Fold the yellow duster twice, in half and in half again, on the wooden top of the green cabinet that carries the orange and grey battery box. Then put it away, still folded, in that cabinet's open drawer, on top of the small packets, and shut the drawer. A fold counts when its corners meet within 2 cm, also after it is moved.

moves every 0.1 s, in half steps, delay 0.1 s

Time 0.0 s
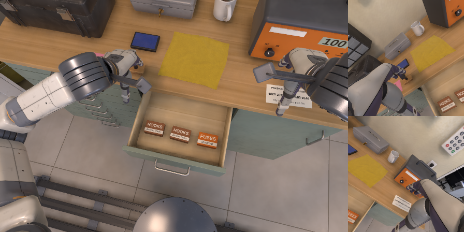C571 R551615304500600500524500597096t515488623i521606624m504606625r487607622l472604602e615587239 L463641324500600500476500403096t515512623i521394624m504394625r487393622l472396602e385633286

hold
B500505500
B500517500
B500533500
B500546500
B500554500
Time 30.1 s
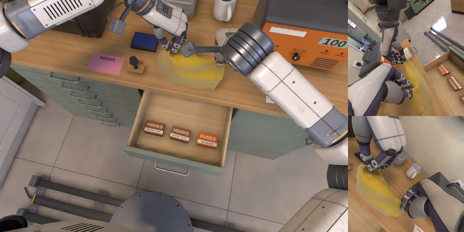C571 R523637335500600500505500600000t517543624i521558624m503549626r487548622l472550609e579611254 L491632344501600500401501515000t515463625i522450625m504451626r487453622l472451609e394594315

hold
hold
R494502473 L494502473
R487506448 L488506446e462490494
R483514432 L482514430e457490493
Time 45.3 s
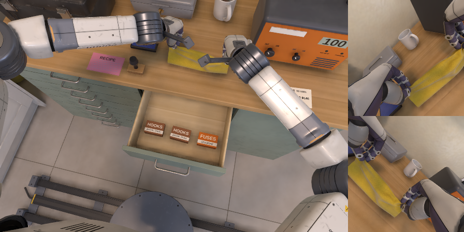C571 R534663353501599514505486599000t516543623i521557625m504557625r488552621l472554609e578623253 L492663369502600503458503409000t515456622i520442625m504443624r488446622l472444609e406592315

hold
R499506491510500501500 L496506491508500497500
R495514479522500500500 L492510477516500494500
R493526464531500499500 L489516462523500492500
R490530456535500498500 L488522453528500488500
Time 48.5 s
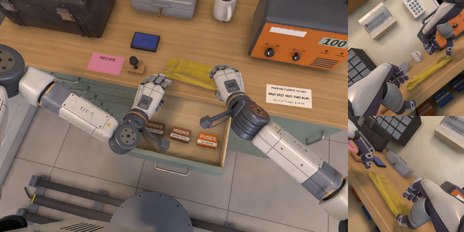C571 R523667334489592538473460588044t515517625i521576625m504576625r487577622l472579609e589624232 L482670325527576559468565431052t515487624i521420625m504420625r487419622l473418610e395613315

R484482523484464494500 L489494447516500492500e513542494
R484490523484464494500 L491496458513498494500e502550492
R483494526486462493500 L494500470509498496500e501546490
R483500526486462493500 L497500481508500497500e496536491
R483504526487462492500 L498500487506500498500e496526493
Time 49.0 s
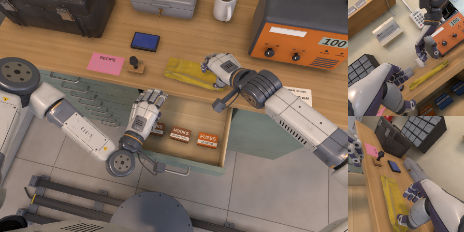C571 R519665340486597521444474579044t515517625i521576625m504576625r487577622l472579609e586609245 L480668315530568567472573438052t515487624i521420625m504420625r487419622l473418610e396624313

R482506524490462492500 L498502489505500497500e493526493
R481506525490462492500 L498504489e493524493
R481506525492462491500 L498504489503500498500e492526491
R481506525493462490500 L499504491504500499500e494524492
R481508525492462488500 L499504491504500499500e493526490
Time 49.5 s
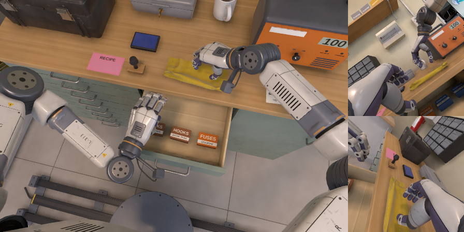C571 R515667346488599509419486557044t515517625i521576625m504576625r487577622l472579609e576612258 L479669313531565569474576441052t515487624i521420625m504420625r487419622l473418610e394630311

R481506525492462488500 L498502489503500498500e493524490
R481504525494462487500 L498502489503500498500e493522490
R482506524495462486500 L498502489505500497500e493524490
R482506524497464488500 L499502491e493522490
R488504515497478492500 L498502494
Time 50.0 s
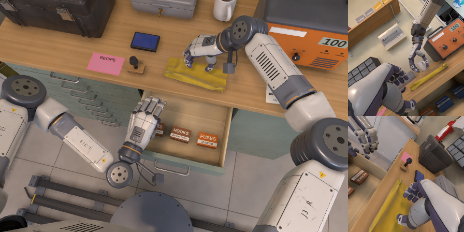C571 R511668352497600501405497530044t515517625i521576625m504576625r487577622l472579609e564613269 L479669310532562572475578443052t515487624i521420625m504420625r487419622l473418610e393635309

hold
hold
hold
hold
hold
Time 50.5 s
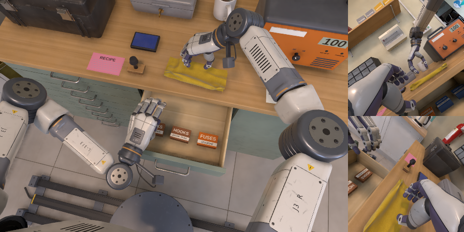C571 R510668353499600500403499524044t515517625i521576625m504576625r487577622l472579609e559613273 L479669310532562572475579443052t515487624i521420625m504420625r487419622l473418610e392637308

R481508515500502500500
R466516528502506499500
R453524534501508497500
R453528534499508498500
R464534525
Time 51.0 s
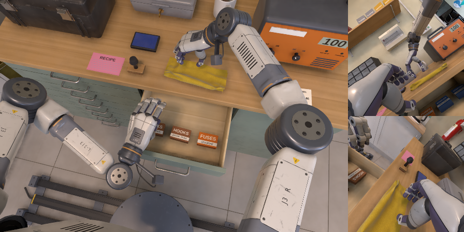C571 R503672358500600500404500528044t515517625i521576625m504576625r487577622l472579609e553614277 L479669310532562572475578443052t515487624i521420625m504420625r487419622l473418610e392637308

R476540514500502500500
R487536506502502499500
R492526503
R498514501
hold
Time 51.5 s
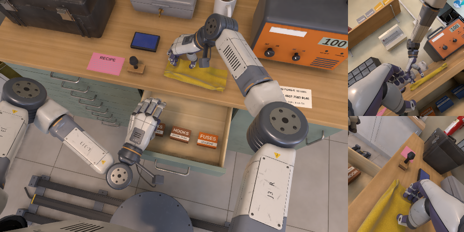C571 R498680361500600500405500530043t515517625i521576625m504576625r487577622l472579609e545619280 L479669310532562572475578443052t515487624i521420625m504420625r487419622l473418610e392637308

R500504500i500501500
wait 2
R498504501t501493500i499509500m501508501r500507500l500507500
R496504501t501492500i499510500m501510501
R494504502t500491500i499510500m501510501l500505500
R494504502t500493499m500509500
R494504502
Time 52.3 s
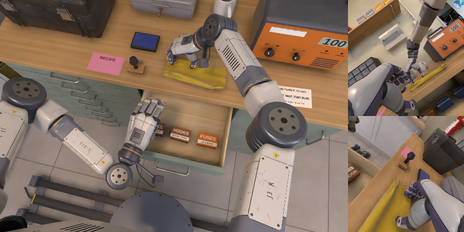C571 R498680361500600501405500530057t515511625i520584625m505582625r487583622l472586609e544619280 L479669310532562572475579443052t515487624i521420625m504420625r487419622l473418610e392637308

R496500501t500498500i501501500
R500484500t500506500i501499500m499500500r500497500l500496500
R507464496t500512500i501495500m500496500
R523460487t501516499i500493500m500493500r500497500e535472488
R538472477t501513499i500493500m500494500r500498500
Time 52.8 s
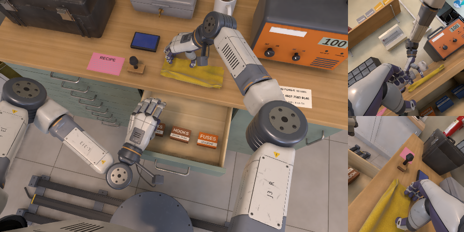C571 R497677361500600500405500530058t515512624i521585625m504586625r487581622l472582609e545618280 L479670310532562572475578443052t515487624i521420625m504420625r487419622l473418610e392637308

R547484473t500493500i499500500m500500501r500503500l500504500
R547488473t499489501i500502500m500502500r500503500
R539496479m500502500
R529502485
R516506492
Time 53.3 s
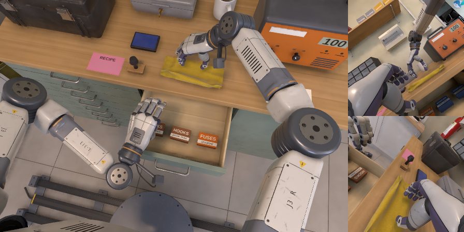C571 R508672355500600501405500530055t515512624i521582625m504583625r487583622l472586609e557615275 L479669310532562572475578443052t515487624i521420625m504420625r487419622l473418610e392637308

hold
hold
hold
R493512507500496500500t500506500i500495500m500495500r500495500l500496500
R488524515499494498500
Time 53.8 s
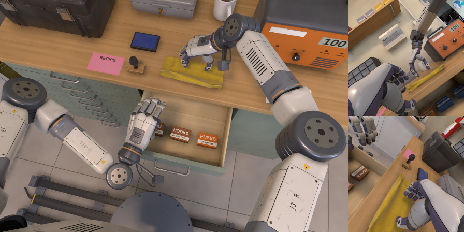C571 R510673354500600500405500530056t515511624i521582625m504583625r487583622l472586609e557616274 L479669310532562572475578443052t515487624i521420625m504420625r487419622l473418610e392637308

R487530513499494498500i500495500m500495500r500495500l500496500
R491528508t500504500i500496500m500495500r500495500l500496500
R495524503t500503500i500498500m500499500l500495500
R498518501i500498500m500498500l500497500
R500510500t500503500i500498500l500498500
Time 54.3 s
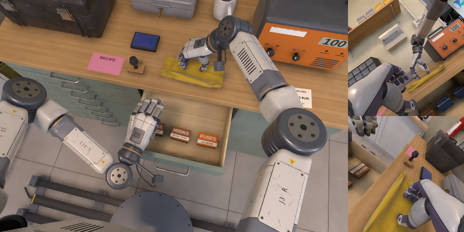C571 R507680357501600500404501527042t515518624i521576625m504576625r487575622l472578609e552619277 L479669310532562572475578443052t515487624i521420625m504420625r487419622l473418610e392637308

R500506500t501508499i500495500m500497500r500495500l500494500
Rt501513498i500492499m500496500r500494500
Rt501510498r500494500l500494500
Rt500504499m500497499r500495500l500496500
Rt499499500i500498500m500497500r500496500l500496500
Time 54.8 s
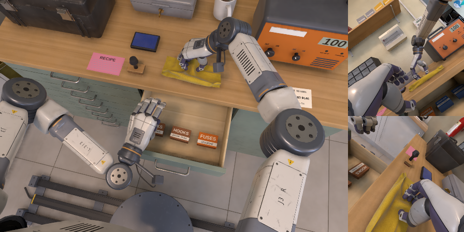C571 R507680357500600500404500527026t516529623i521569625m504572625r487569622l472572609e552619277 L479669310532562572475579443052t515487624i521420625m504420625r487419622l473418610e392637308

Rt500501500i500497500m500497500l500497500
Rt500506499i500496499m500497500
Rt500507499i500495500m500497500r500498500l500498500
Rt500506499i500496500m500497500r500498500l500498500
Rt500504499i500496500m500497500r500497500l500497500
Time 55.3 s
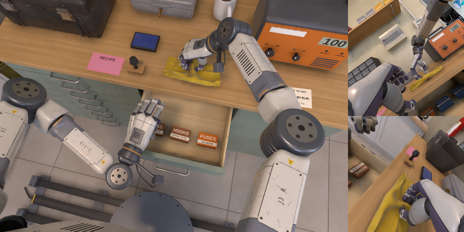C571 R507680357500600500404500527016t516535622i521564624m504567624r487565622l472567610e552619277 L479669310532562572475579443052t515487624i521420625m504420625r487419622l473418610e392637308

Rt500504499i500496499m500497500r500497500l500496500
Ri500496499m500497499r500497500
Rt500503500m500498500
Ri500498500m500498500r500498500l500498500
Rt500502500i500498500r500498500
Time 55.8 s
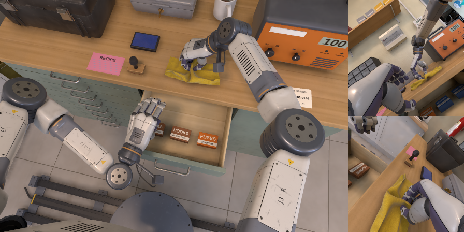C571 R507680357501600500404501527006t516539621i521559624m504562624r487561622l472563610e552619277 L479669310532562572475579443052t515487624i521420625m504420625r487419622l473418610e392637308

Rt500502499i500498500m500498500r500498500l500498500
Rt500503499i500497499m500498500r500498500l500498500
Ri500498500r500498500
Rt500502500
Ri500498500m500499500l500499500
Rt500502500r500499500
Rt500503499i500497499m500498500l500498500
Rr500498500
hold
Rt500504499
hold
R502498499m500499500
R504474499i499496499l500499500e509480499
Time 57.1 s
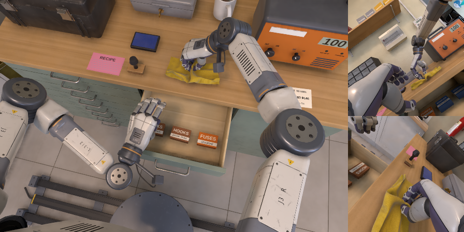C571 R507680357501600500404501527001t516541622i521557624m504558624r488555622l472557609e552619277 L479669310532562572475579443052t515487624i521420625m504420625r487419622l473418610e392637308

R509448496e518466498
R515430487499498498500e528458488
R521432471499498496500m500499500r500499500e541458482
R528440459497498492500
R531448450496498491500
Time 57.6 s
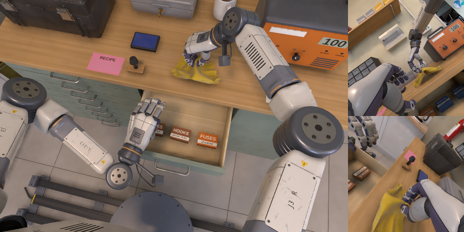C571 R511667353503600500403503526001t516541622i520557624m504558624r488555622l472557609e560610273 L479670310532562572475578443052t515487624i521420625m504420625r487419622l473418610e392637308

R532454447498498489500t501505499m500499500
R532456447497498488500
R528462455496498491500i500495499l500499500
R523470465497498492500m500498499r500499500
R514484481t500505498
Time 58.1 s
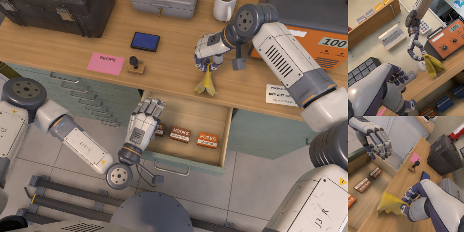C571 R518656341512599498404512524001t516542622i520557624m504557624r488554622l472556609e570603266 L479669310532562572475579443052t515487624i521420625m504420625r487419622l473418610e392637308

R504494492t500506498i500494498l500499500
Rm500498500r500499500
hold
hold
Ri500494498l500499500
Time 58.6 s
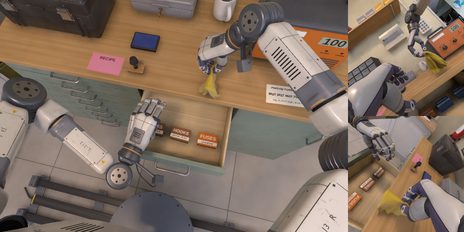C571 R520654339514599497404514524000t516542622i521557625m504556624r488553622l472555609e571602264 L479669310532562572475578443052t515487624i521420625m504420625r487419622l473418610e392637308

Rm500498499
hold
hold
hold
hold
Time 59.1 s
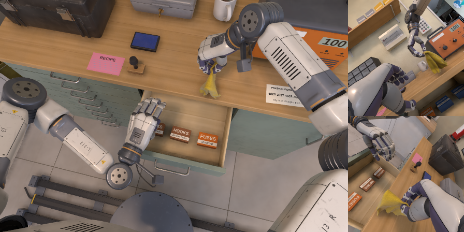C571 R520654339513599497404514524000t516542622i521557625m504556624r488553622l472554609e571602264 L479669310532562572475578443052t515487624i521420625m504420625r487419622l473418610e392637308

hold
hold
hold
hold
hold
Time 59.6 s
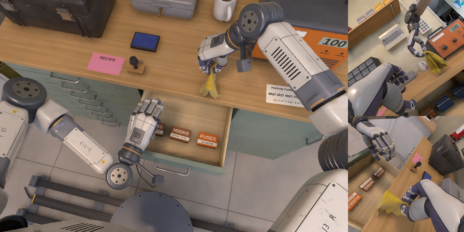C571 R520654339513599497404514524000t516542622i521557625m504556624r488553622l472554609e571602264 L479669310532562572475578443052t515487624i521420625m504420625r487419622l473418610e392637308

hold
hold
hold
R497502499499500498500
R481512496497504492500
R461522492496506483500e481486518
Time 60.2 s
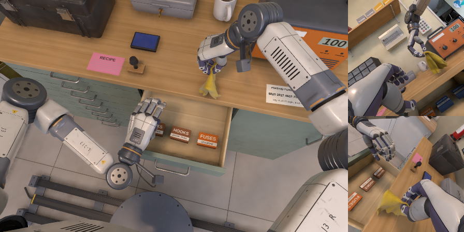C571 R520654338514599497404515524000t516542622i521557625m504556624r488553622l472554609e571602264 L479669310532562572475578443052t515487624i521420625m504420625r487419622l473418610e392637308

R442524500494506477500e458480538
R437520514493506476500e438476551
R434522520493506476500e429484552
R438526522495504479500
R443534519495502482500
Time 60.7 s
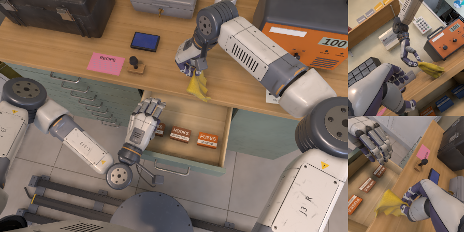C571 R504661341535593490411536528000t516541622i521557625m504556624r488553622l472554609e556598276 L479669310532562572475578443052t515487624i521420625m504420625r487419622l473418610e392637308

R448538516494502484500
R450542515497502488500
R454546514498500489500
R460548512497500492500
R466546511498500494500
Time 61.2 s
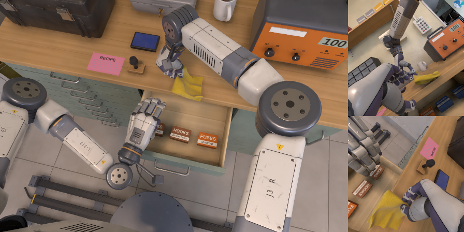C571 R492672344544588485416547527000t516541622i521557625m504556624r488553622l472554609e540603284 L479669310532562572475578443052t515487624i521420625m504420625r487419622l473418610e392637308

R475538510e465514512
R480530506501500497500
R489518502
R496508501
R501500502
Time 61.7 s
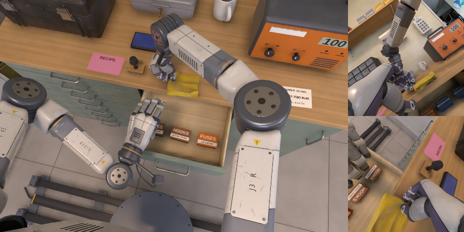C571 R488678346546587485417549527000t516541622i521557625m504556624r488553622l472554609e534605286 L479669310532562572475578443052t515487624i521420625m504420625r487419622l473418610e392637308

hold
hold
R499500498500502500500 L526512502504494499500t500495500i500505500m500505500r500505500l500503500e519538485
R499500496500504500500 L551526504508488497500e541574468
R498500494500504500500 L569534506508486497500t500495500i500505500m500505500r500505500l500503500e554588454
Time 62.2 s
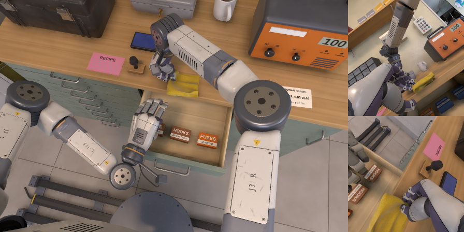C571 R488678345546587485417549528000t516541622i521557625m504556624r488553622l472554609e534605286 L484672311529560574478580444046t515484625i521423625m504424625r487423622l473420610e396644305

R501498494500504500500 L572534510508486497500t500496500i500505500m500504500r500504500l500503500e555582449
R498498494500504500500 L568534515506486498500t500500499i500501500m499500500l500505500e551576444
R497500495500506500500 L561534519506488498500t500495500i500503500m500501500e547566444
R497500495500506500500 L551526519506490498500t500498500i500501500m500501500e537552451
R498500494500504500500 L539520515504494499500t500496500i500503500e526538460
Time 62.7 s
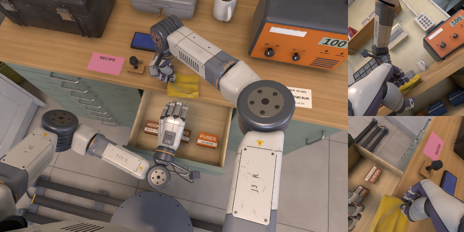C571 R488678344545587483418549531000t516541623i521557625m504556624r488553622l472554609e535605285 L498679314522556580485583446038t515480624i521427625m504426625r487427622l472425610e407659294

L520510508502496499500t500501500i500501500m500499500e514520478
R499500498 L507504503t499500500i500499500m500501500e503506493
Lt500501500i500499500
Lm500501500
Rt501507498
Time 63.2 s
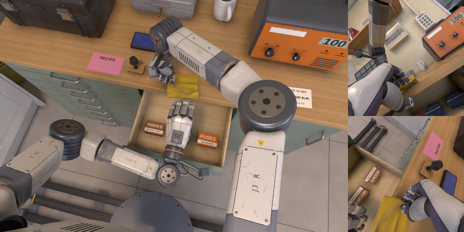C571 R487678344545587482419549532000t516541623i521557625m504556624r488553622l472554609e536605285 L502681316520555581487584447036t515479624i521428625m504428625r487427622l472425610e411664289

hold
Rr500499500 L503500505500494500500e508508490
Ri499493498 L512502514500484500500e525520473
L518504519500478500500e540522466
Rl500499500 L519502521500476500500e547514473
Rt501508497m500498500 L515502522500482500500
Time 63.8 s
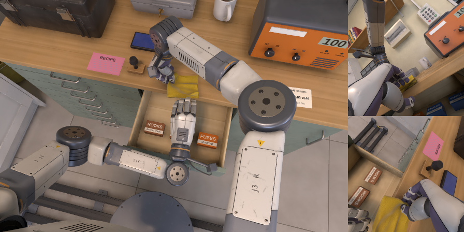C571 R487678344545587482419549532000t516541623i521556625m504555624r488552622l472554609e536605285 L505682319509555583494584446036t515479624i521428625m504428625r487427622l472425610e418668284

L509500520
Rr500499500 L505500518
Ri500493498m500498499 L503500515
L503500512
L502500511
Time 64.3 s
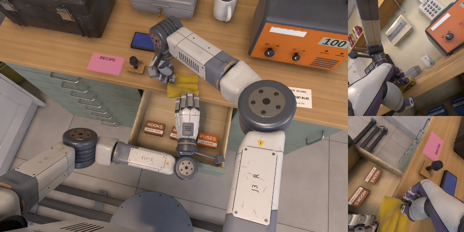C571 R487678344545587482419549532000t516541623i521556625m504555625r488551622l472553609e536605285 L506682323506555583496584445036t515479624i521428625m504428625r487427622l472425610e420667283

Rm500498499 L502500506
Rl500499500
L500500500
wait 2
R501500497 L486496483
R498500494 L473492467e475514488
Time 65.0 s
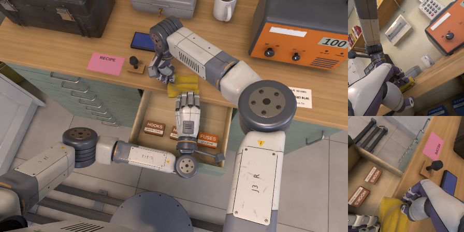C571 R487678344545587482419549532000t516541623i521556625m504555624r488551622l472552609e536605285 L506682325506555583496584445036t515479624i521428625m504428625r487427622l472425610e420667284

R497500492 L459490467503500501500e459524479
R497500492 L454488478e454526478
R498500494 L467492491e467516486
hold
hold
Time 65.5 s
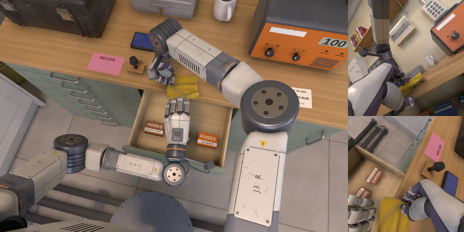C571 R487678342545587482419549532000t516541623i521556625m504555624r488551622l472552609e537604285 L497679319506554584496584446036t515479624i521428625m504428625r487427622l472425610e411672280

hold
hold
hold
R498498501t500506498i500494498m500499500r500502500l500502500 Lt500509500i500491500m500491500r500491500l500492500
Rt500497500i500502499m500506500r500509501l498508501
R497496502t499487501i500510500m500512501r500514501l499512500 Lt500507500l500493499
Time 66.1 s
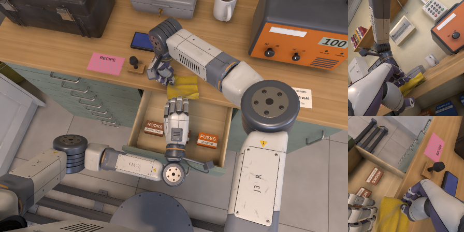C571 R487678342545587482419549532000t516541623i521556625m504556625r488553622l472555610e537604285 L498679319506554584496584446049t515485624i521421626m504421625r487420622l472419610e411672280

R494494502t499484501i500513500m500514500r500517500l500514500
R492492503t500486502m500509501r500511499
R491490504499502503500l501508499 Ll500499500
R492474506505502514500t500497500
R497456507511502527500
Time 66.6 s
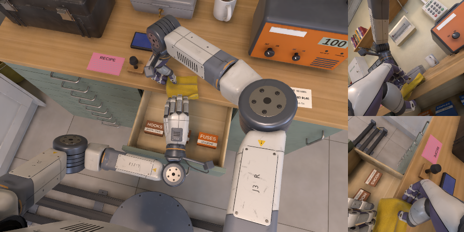C571 R485675343542589483417545533030t515524625i521569625m504569626r487569621l472571609e537603285 L497679319506554584496584446054t515488624i521419625m504419625r487418622l472416609e412672280

R514440507515504533500
R533440506516508535500
R557456510515510533500e589504457
R575480515515512533500e588518448
R590498519514514532500e581532445
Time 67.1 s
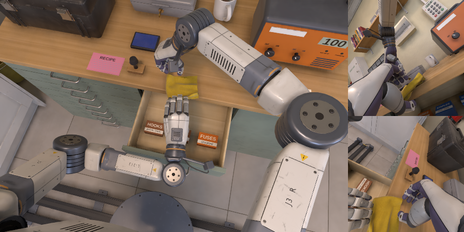C571 R492663345516598493411518542030t515524624i521569625m504569626r487570621l472572609e553603278 L498679319506554584496584446054t515488624i521419625m504419625r487418622l472416609e411672280

R596506517514514532500e575538443
R594508518515514529500
R586506517515514526500 L497500499
R569506514513510520500 L484498498
R553506510510508515500 L474496498502500499500
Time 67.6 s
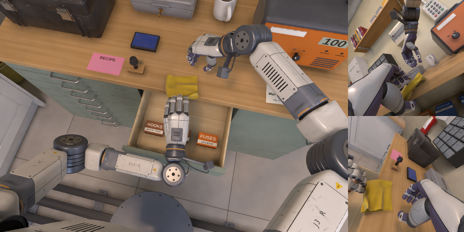C571 R514664350491599506416489553030t515524624i521569625m504569626r487570621l472572609e571612264 L497679319506554584496584446054t515488624i521419625m504419625r487418622l472416609e411672280

R526502507506504508500 L478496500
R508502502
R500500500
hold
hold
L508498512494500502500
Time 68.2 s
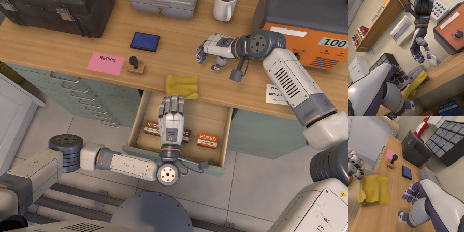C571 R519665352486598510418483555030t515524624i521569625m504569626r487570621l472572609e574616260 L494679319506553585496585447054t515488624i521419625m504419625r487418622l472416609e408672280

L516498523488500501500
L517500532488500501500
L514504532491500501500e511488509
L507506529494500502500
L503506522
